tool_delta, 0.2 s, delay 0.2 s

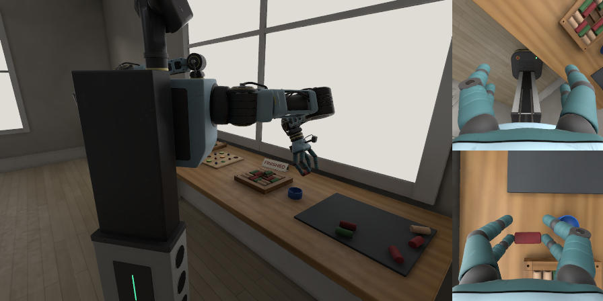R 363 383 972, 32 86 -39, -77 0 -64, 45, tips 19 -30 131, 19 31 131, -19 31 131, -19 -31 131. L -117 161 997, 0 100 0, 98 0 -21, 112, tips 19 66 131, 19 -66 131, -19 -66 131, -19 66 131. Base. Camera 1283, 0 29 96, 100 0 0

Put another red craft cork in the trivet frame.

R399527447499499501501t500500500i500500500m500497499r500503499 L500500500500500500500 B500500500
